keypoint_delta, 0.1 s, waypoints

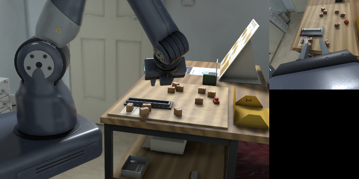R 84 263 964, -2 61 79, 99 -7 8, 38. Base. Camera 405, 0 29 96, 100 -2 0

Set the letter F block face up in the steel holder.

R479532551492518481492526480 B500500500
